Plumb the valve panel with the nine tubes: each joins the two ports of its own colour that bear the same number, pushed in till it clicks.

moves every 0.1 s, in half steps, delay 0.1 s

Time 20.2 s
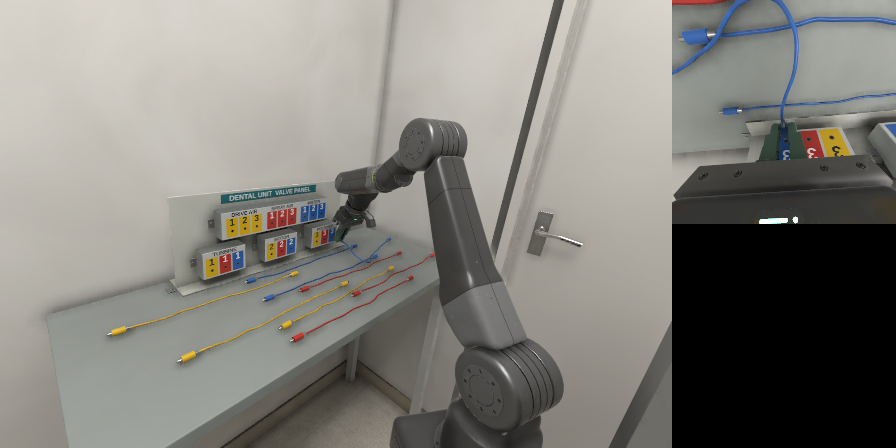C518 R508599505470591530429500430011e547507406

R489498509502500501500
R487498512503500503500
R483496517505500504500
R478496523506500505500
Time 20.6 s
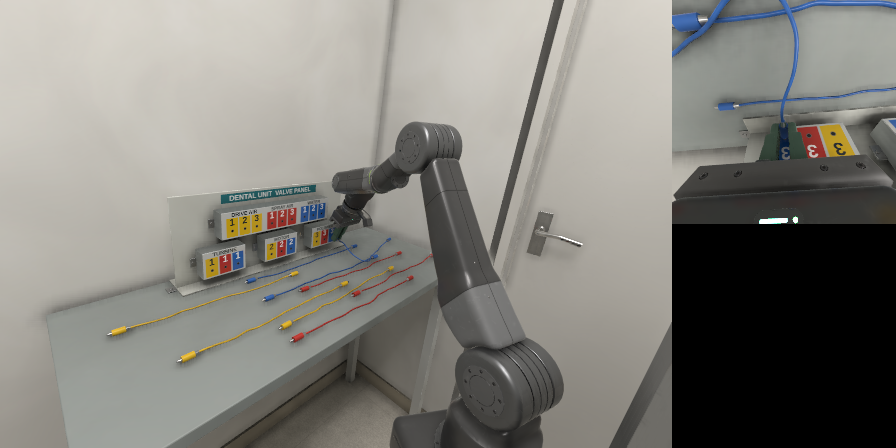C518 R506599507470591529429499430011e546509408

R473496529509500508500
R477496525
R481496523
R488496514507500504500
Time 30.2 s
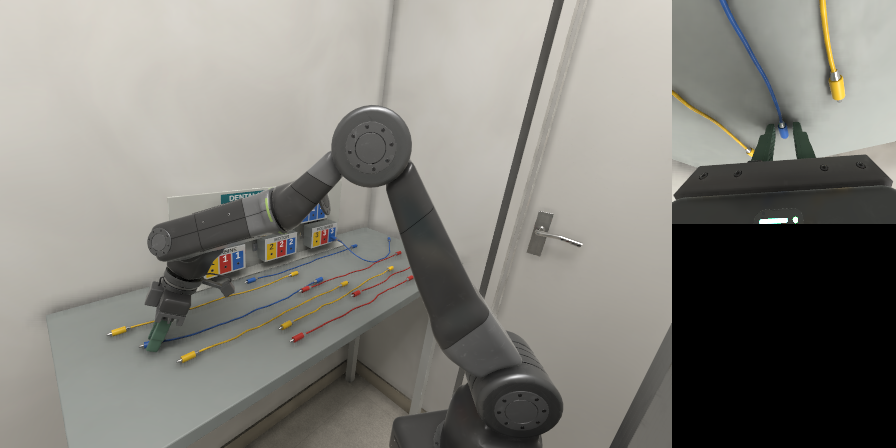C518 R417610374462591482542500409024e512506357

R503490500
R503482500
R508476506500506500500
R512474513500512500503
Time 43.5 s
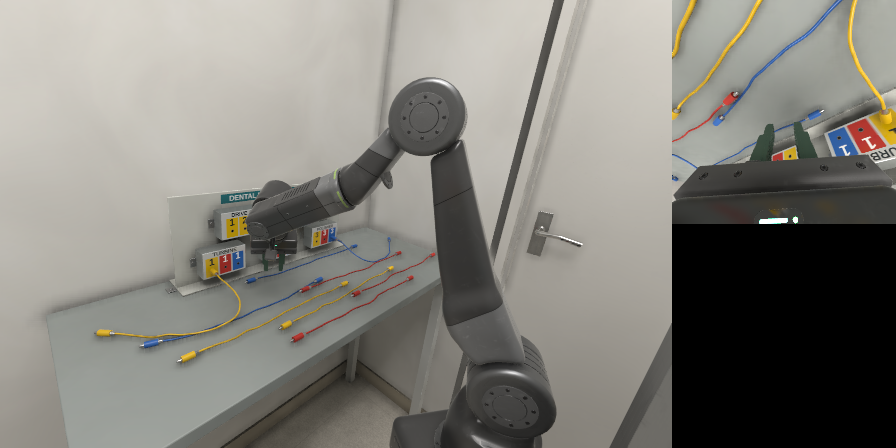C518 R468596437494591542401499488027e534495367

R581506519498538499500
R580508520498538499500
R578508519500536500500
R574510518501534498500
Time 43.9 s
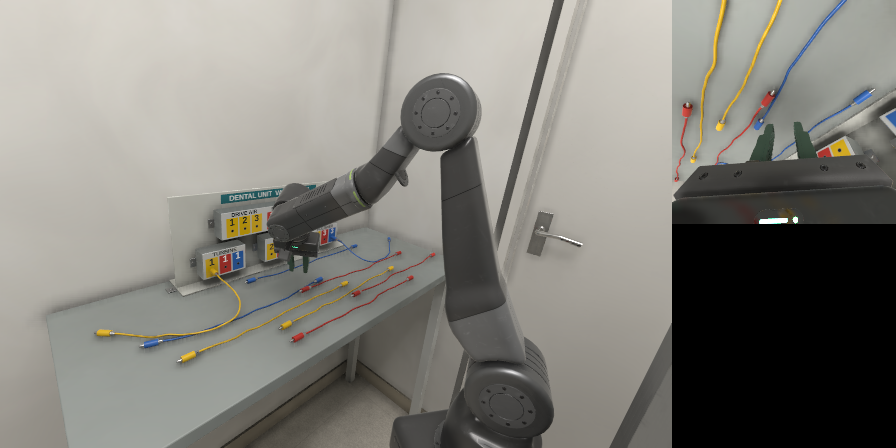C518 R485598442506591541401500516027e539493368

R563514519501528498500
R543518518500518500500
R524518512500510500500
R509512505
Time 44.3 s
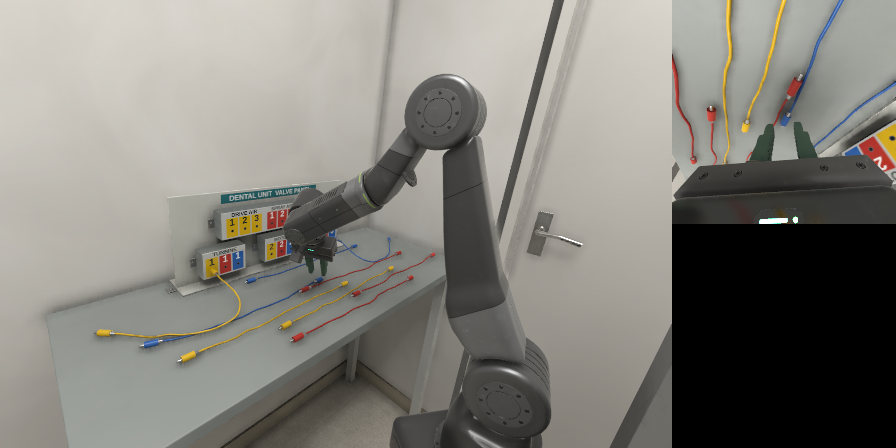C518 R495602445513591540405500531027e540493371

R503504503
hold
R501498498
hold
hold
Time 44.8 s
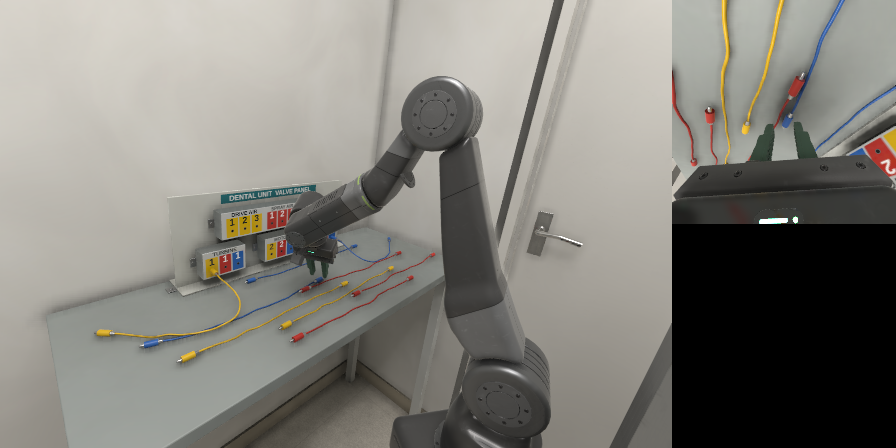C518 R495603445513591540405500531027e539494371

R499498502500508500495
R497500503500518500500
R495502503500526500500
R493504505500532500500
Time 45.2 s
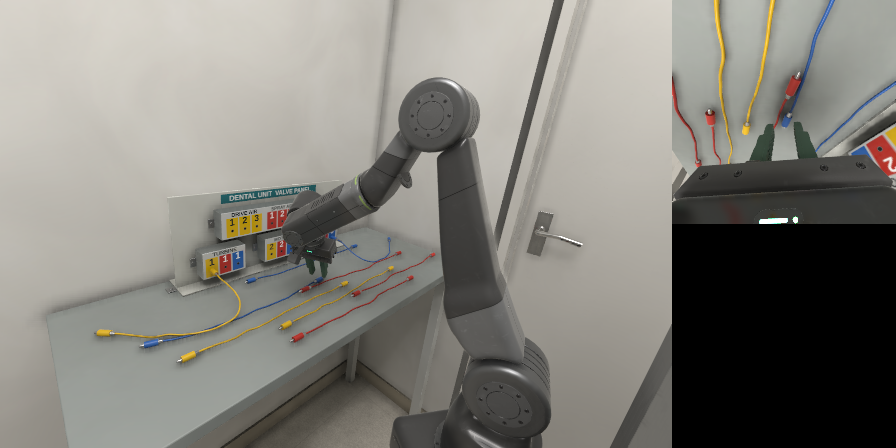C518 R495603446517591539408500539027e536495373

R496510507500526500500
R504518508500514500500
R508520509
R508520509
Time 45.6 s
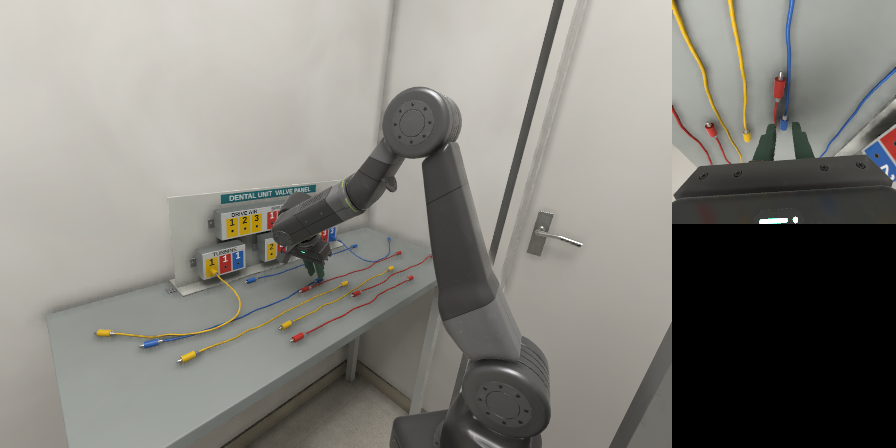C518 R494606448523591535415500553022e532498376

R508516509
R508512506
R506508502
R503502500
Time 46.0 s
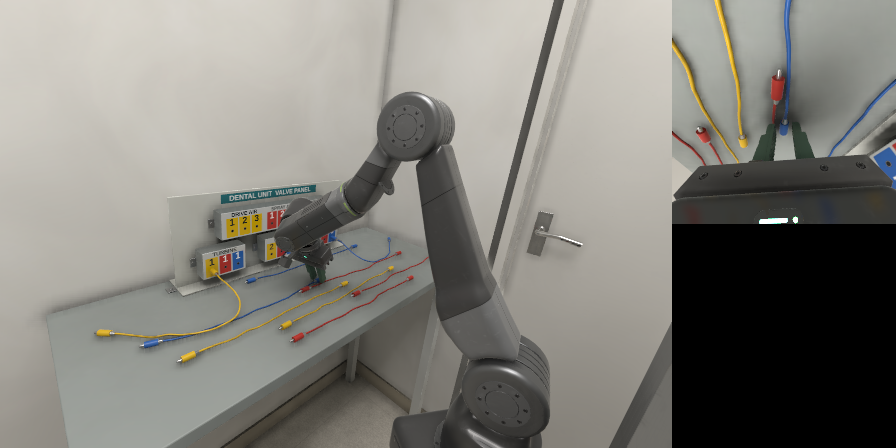C518 R495610450523591536415500553022e531499378

R503500500
R503500500500500500478
hold
hold
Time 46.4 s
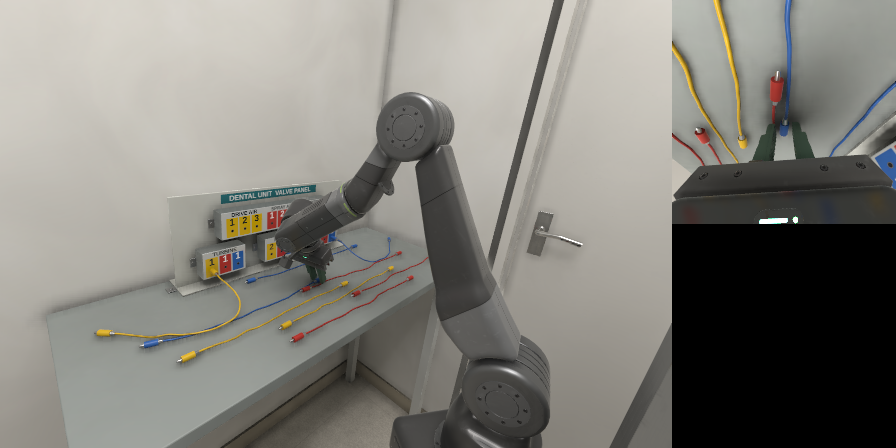C518 R495609450523591536415500553022e531499378

hold
hold
hold
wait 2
R500494497
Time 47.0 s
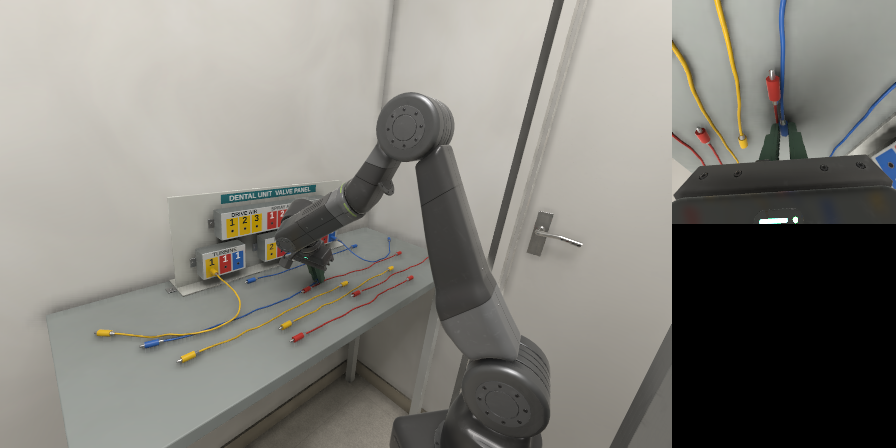C518 R495609450523591536415501553011e531499378

R497484495
R488470490502494501500
R480460486500486500500
R470462485500476500500
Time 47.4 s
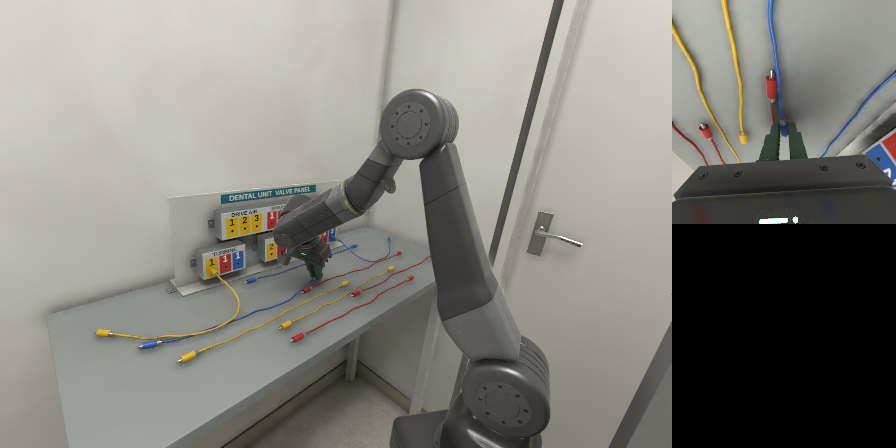C518 R492604448521591537413500549011e533497375

R462472489500470500500
R458484488500466500500
R457492489499464502500
R455492488499462502500
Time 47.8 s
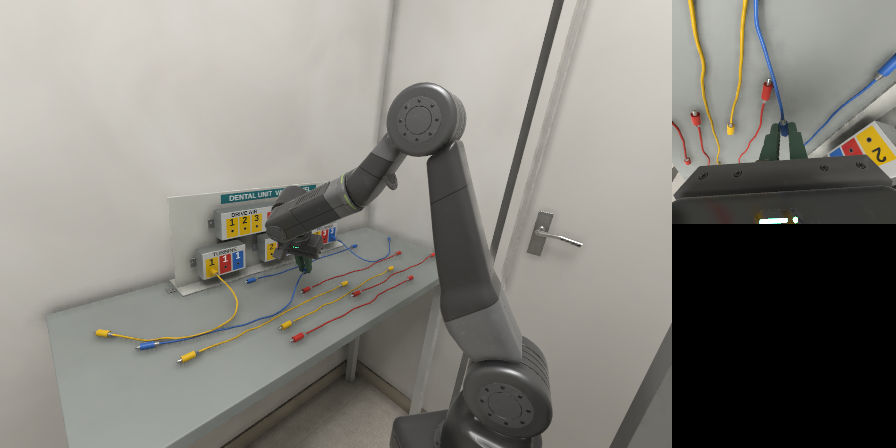C518 R483600445511591541403500526011e534496371

R457492489500462500500
R457494489502462501500
R455494488500464503500
R456492487499464502500
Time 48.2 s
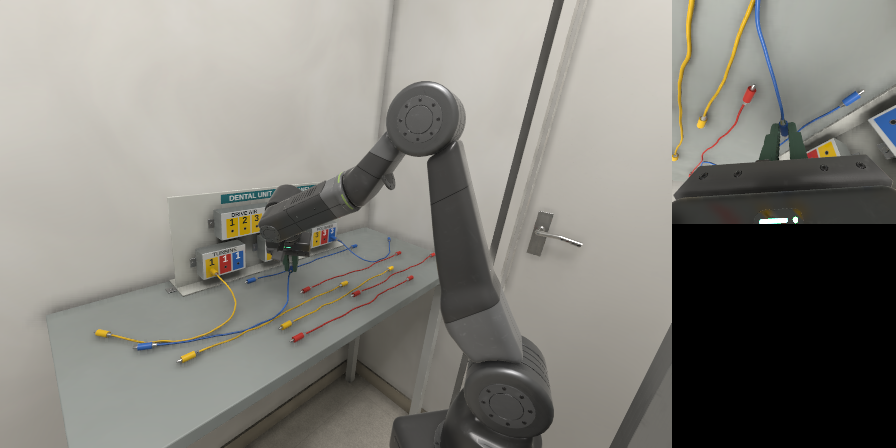C518 R473599443499591542400500497011e533496370

R458494488500464500500
R457494489500462500500
R457492489500462500500
R457492489500464500500
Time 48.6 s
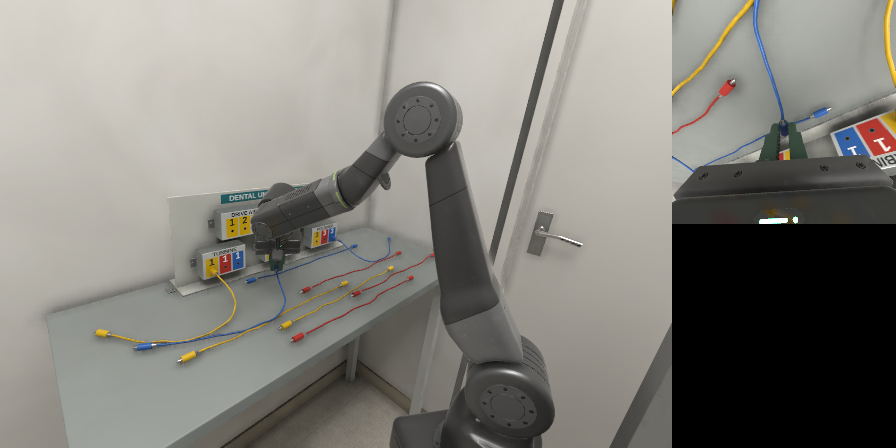C518 R463598441487591540405500469011e532496369

R456494487500464500500
R455492488499462502500
R457492489499464502500
R458494491502466501500
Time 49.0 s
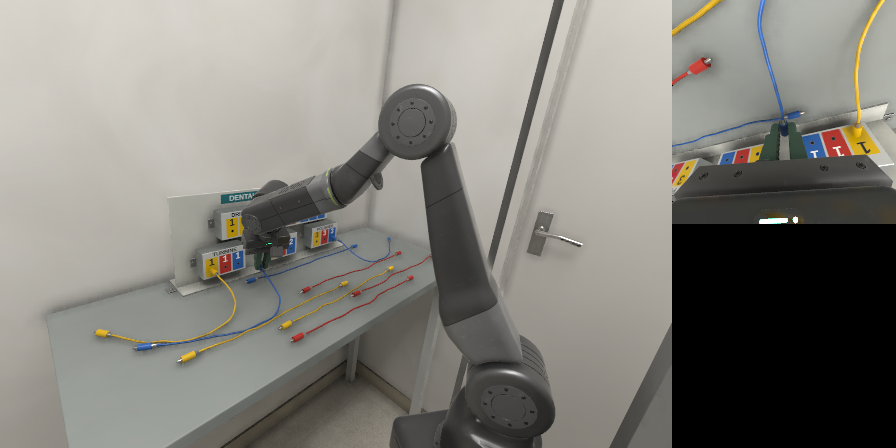C518 R452596438477591535417500444011e530497370

R461498493502468501500
R466502500499478502500
R472506508499488502500
R483506511500494500500
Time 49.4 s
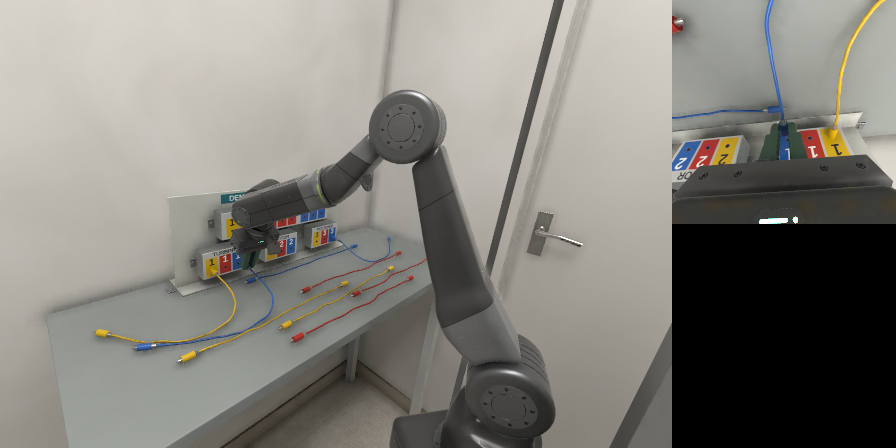C518 R444597438470591530428500431011e526500371

R492504509
R497500503
hold
hold
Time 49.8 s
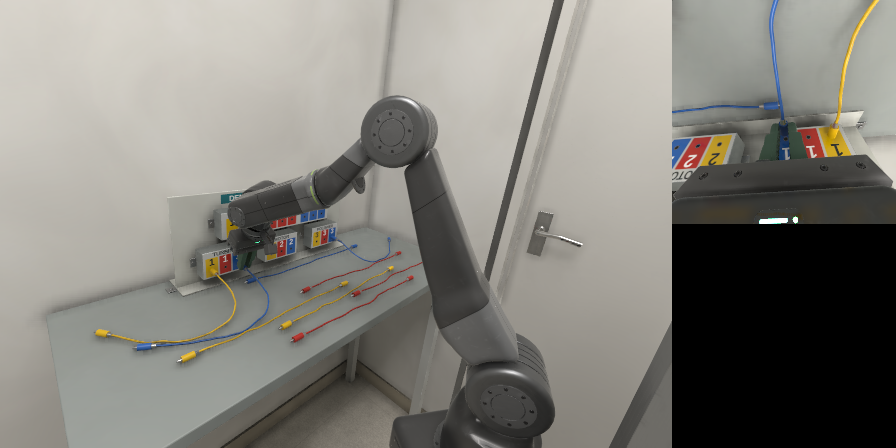C518 R443598440470591530429500430011e524501372

R503500500
hold
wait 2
R497498503
R494498508
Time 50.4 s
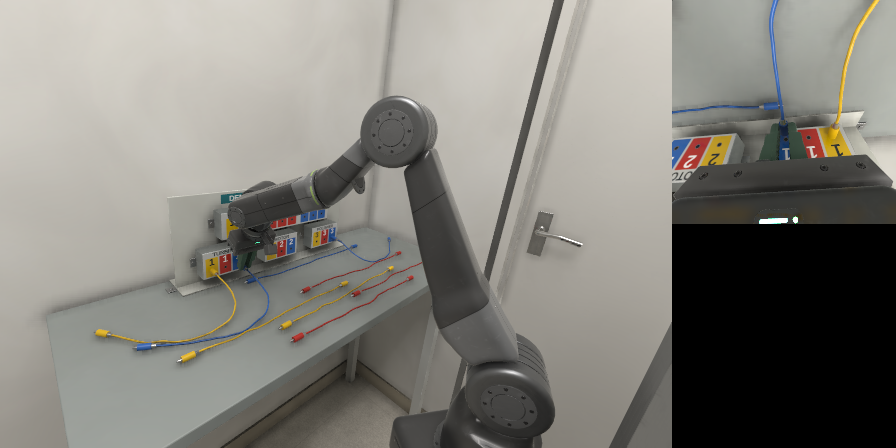C518 R443598440470591530429500430011e524501373

R491498511
R491496511
R494496508
hold
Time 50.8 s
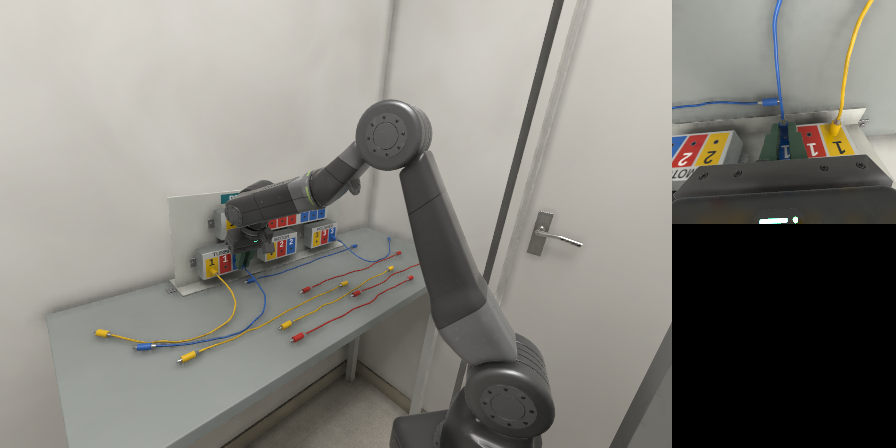C518 R441598442471591529429500430011e522502374

hold
R488496511505500504500
R483496517506500505500
R477496525506500508500
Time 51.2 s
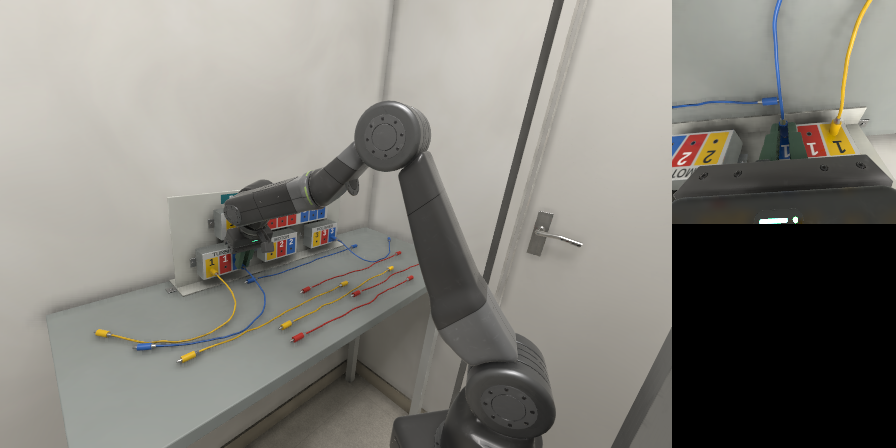C518 R440598442471591530429500430011e522503374

R471496531508500509500
R475496526
R479498522
R490498512505500507500
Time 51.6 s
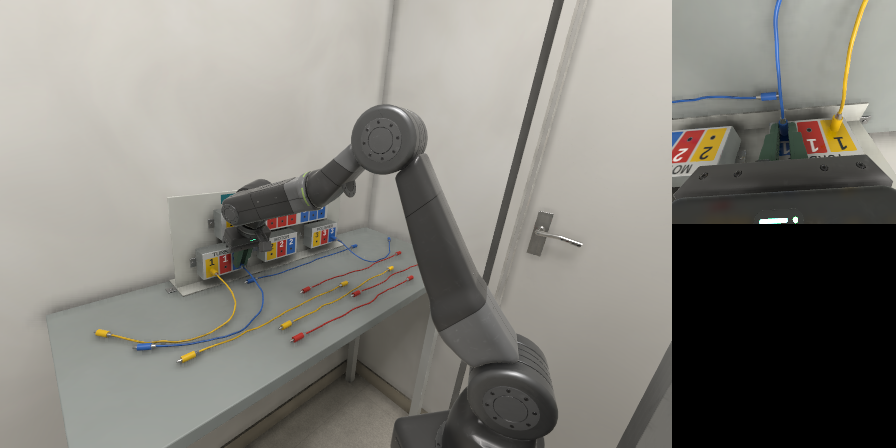C518 R439598443471591530429501430012e520504375

R497498503502500504500
R504498498500500503500
R508498494
R508498494500500500500
